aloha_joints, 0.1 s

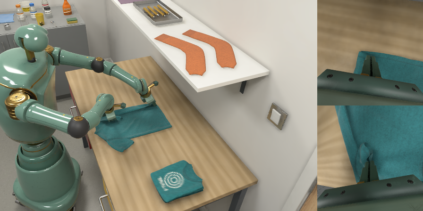R joints 101 31 -103 108 -111 62 -137, 482 -27 52, 8 41 -91, 32 -88 -36, 2. L joints 93 0 -95 36 82 -84 86, 736 124 34, 42 28 -86, 33 -93 -14, 2. Torso joints 241. Base. Camera 634 -1285 1142, 7 78 -62, 100 -7 3
[1.622, -0.004, -1.655, 0.628, 1.440, -1.474, 1.507, 0.02, 1.768, 0.545, -1.803, 1.892, -1.944, 1.077, -2.386, 0.02, 0.241, 0.000, 0.000, 0.000]

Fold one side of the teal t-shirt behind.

[1.608, -0.071, -1.656, 0.511, 1.431, -1.453, 1.453, 0.00, 1.717, 0.599, -1.799, 1.873, -1.911, 1.020, -2.450, 0.02, 0.241, 0.000, 0.000, 0.000]
